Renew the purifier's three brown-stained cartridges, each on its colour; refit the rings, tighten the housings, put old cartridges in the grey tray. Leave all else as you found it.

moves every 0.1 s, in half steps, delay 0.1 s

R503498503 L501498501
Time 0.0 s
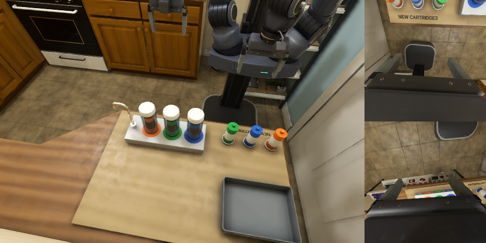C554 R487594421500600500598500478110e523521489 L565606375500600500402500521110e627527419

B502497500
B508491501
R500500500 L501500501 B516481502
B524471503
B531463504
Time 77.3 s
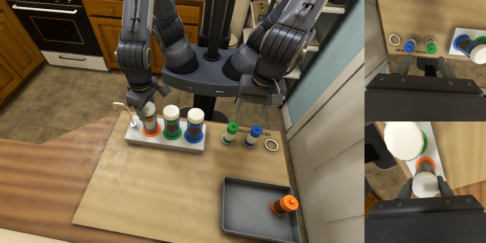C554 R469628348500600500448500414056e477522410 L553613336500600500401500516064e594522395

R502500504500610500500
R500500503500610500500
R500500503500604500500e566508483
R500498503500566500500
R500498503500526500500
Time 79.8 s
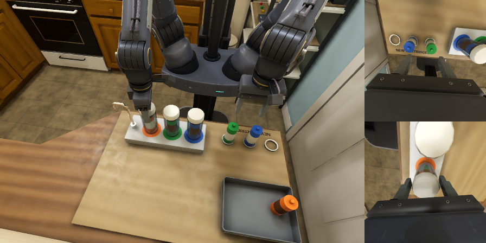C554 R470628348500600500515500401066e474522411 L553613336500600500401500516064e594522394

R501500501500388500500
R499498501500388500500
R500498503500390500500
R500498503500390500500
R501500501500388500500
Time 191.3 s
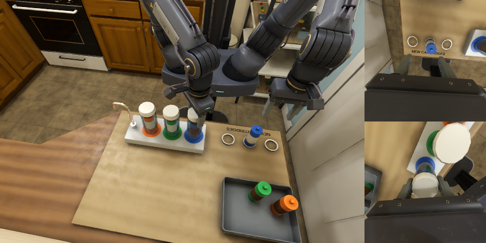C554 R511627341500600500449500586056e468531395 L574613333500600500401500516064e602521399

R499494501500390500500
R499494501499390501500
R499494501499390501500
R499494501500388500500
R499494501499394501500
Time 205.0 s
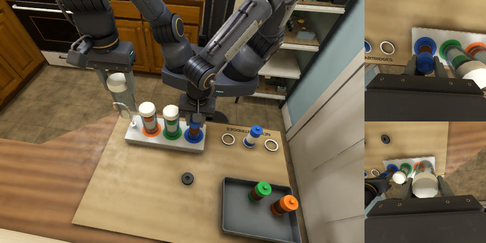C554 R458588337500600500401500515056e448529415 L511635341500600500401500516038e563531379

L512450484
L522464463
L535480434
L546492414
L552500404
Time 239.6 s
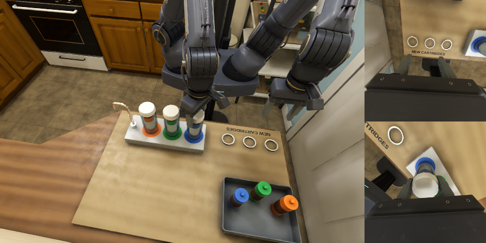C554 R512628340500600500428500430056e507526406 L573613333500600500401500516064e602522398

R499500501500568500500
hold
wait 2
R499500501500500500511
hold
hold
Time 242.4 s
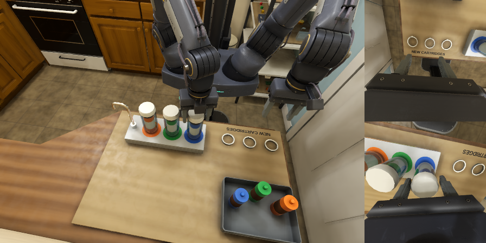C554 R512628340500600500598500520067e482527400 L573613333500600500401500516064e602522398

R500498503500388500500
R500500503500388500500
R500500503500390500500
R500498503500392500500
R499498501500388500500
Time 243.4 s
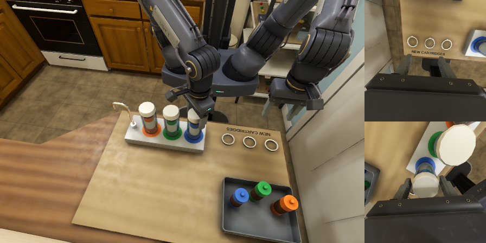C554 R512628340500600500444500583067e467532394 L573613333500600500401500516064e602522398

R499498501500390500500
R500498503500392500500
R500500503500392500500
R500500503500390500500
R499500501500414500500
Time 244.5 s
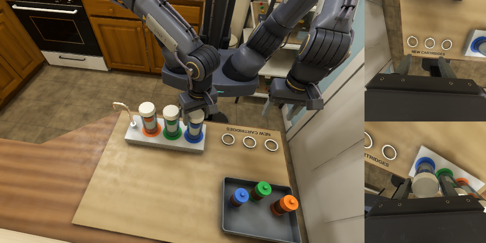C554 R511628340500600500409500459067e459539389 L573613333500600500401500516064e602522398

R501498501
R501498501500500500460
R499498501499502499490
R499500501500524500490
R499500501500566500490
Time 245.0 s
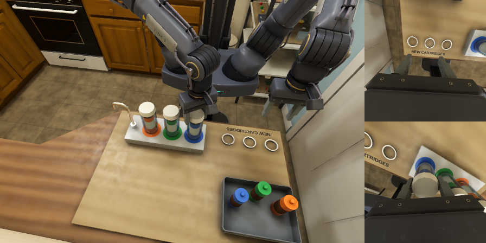C554 R511628341500600500408500461056e458539389 L573613333500600500401500516064e602522398

R499500501500598500500
R499500501500608500500
R500500503500610500500
R501500501500610500500
R501500501500610500500
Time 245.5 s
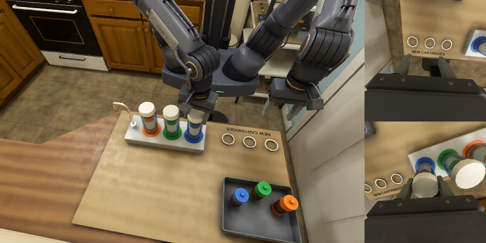C554 R511628341500600500411500546056e463535392 L573613333500600500401500516064e602522398

R500500500500610500500
R500500500500610500500
R500500500499610501500
R500500500499612501500e534484513
R500500500499612501500
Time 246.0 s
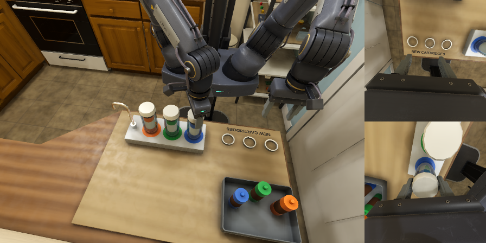C554 R511628341500600500489500599056e470531395 L573613333500600500401500516064e602522398

R500500500499610501500
R500500500499610501500
R500500500500612500500
R500500500500610500500
R500500500500612500500
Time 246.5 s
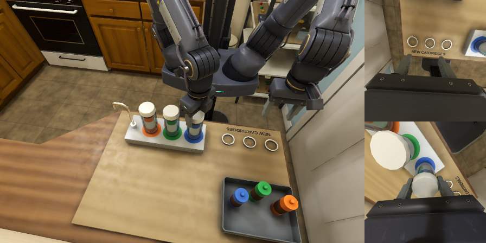C554 R511628341500600500577500564056e477528398 L573613333500600500401500516064e602522398

R500500500500612500500
R500500500500612500500
R500500500500610500500
R500500500500612500500
R500500500500612500500
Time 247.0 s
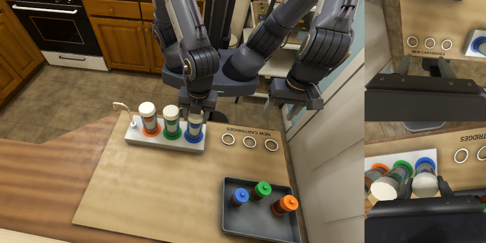C554 R512628341500600500595500470056e485526400 L573613333500600500401500516064e602522398

R500500500500608500500
R500500500500610500500
R499500501500610500500
R499500501500612500500
R499500501500610500500
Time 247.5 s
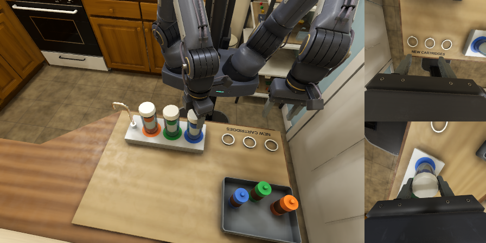C554 R512628341500600500528500404056e494525403 L573613333500600500401500516064e602522398

R499500501500610500500
R499500501500608500500
R499500501500612500500
R499500501500610500500
R499500501500610500500e555514508
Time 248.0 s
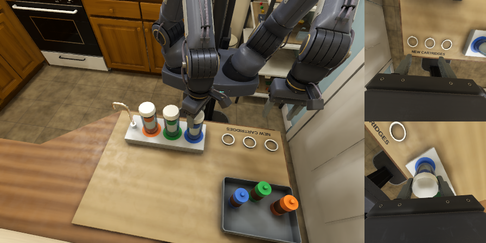C554 R512629341500600500435500424056e505526406 L573613333500600500401500516064e602522398

R499500501500586500500
R499498501500546500500
hold
hold
hold
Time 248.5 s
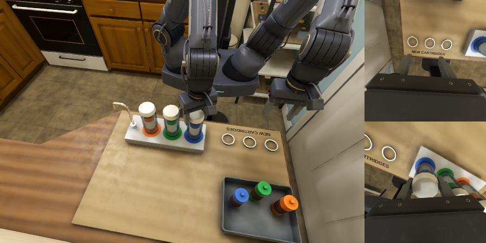C554 R512629340500600500408500462056e513528407 L573613333500600500401500516064e602522398

R499500501500506500511
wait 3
R500500503500504500500
R500498503
R500484503
R499462501
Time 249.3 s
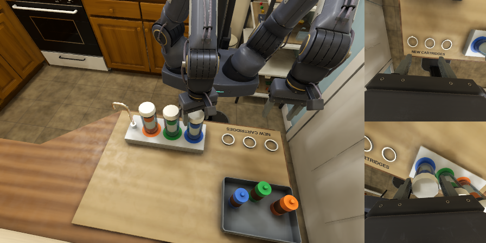C554 R512629340500600500407500464067e513528407 L573613333500600500401500516064e602522398

R499438501
R499424504
R495420509
R489418514
R480430530500500500540
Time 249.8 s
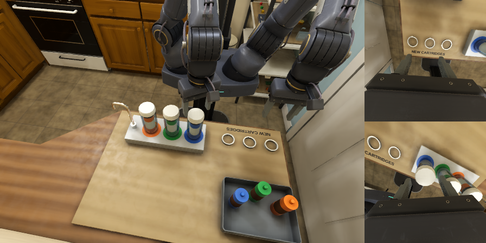C554 R511614341500600500407500464067e510524413 L573613333500600500401500516064e602522398

R469444548500500500540
R465462552500500500540
R469474545500500500534
R480484527
R490492513
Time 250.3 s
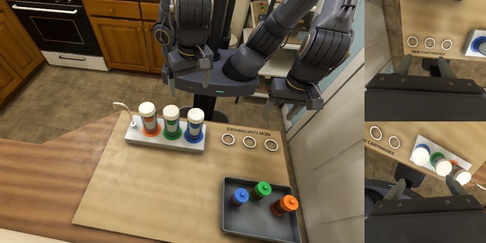C554 R504601350500600499407500464105e501519426 L573613333500600500401500516064e602522398

hold
R500500503
hold
hold
hold
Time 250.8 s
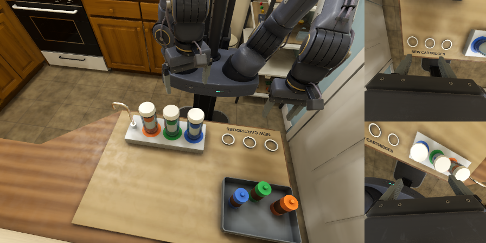C554 R503600352500600500407500464110e499518427 L573613333500600500401500516064e602522398

hold
hold
hold
hold
hold
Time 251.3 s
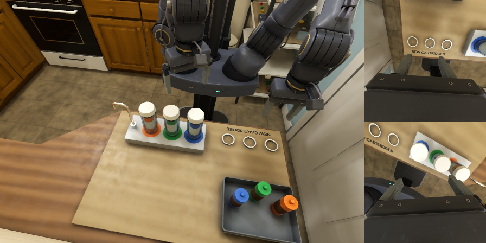C554 R503600352500600500407500464110e499518427 L573613333500600500401500516064e602522398

done
